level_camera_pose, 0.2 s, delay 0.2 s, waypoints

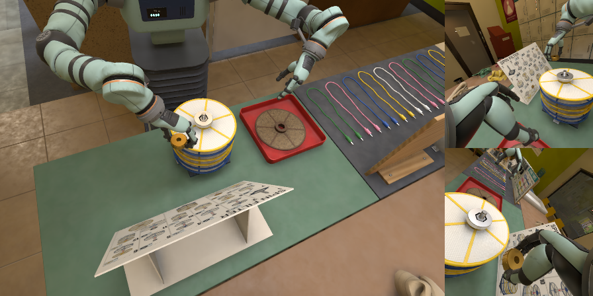R -64 543 361, -1 100 -1, 98 0 -18, 36, tips 12 15 104, 18 63 105, 3 63 105. L 213 516 546, -50 87 4, 7 0 100, 42, tips 13 -2 104, 13 -77 106, 6 -36 62. Base. Camera 772, 7 84 53, 100 -9 0
R484636340499600499598500482036t500500500i500500500m500500500 L553629387450587504507500600042t500500500i500500500m500500500 B500500500

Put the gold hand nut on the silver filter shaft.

R487632346500600500600500497021t503520496i499488497m501493498 Lm500499499
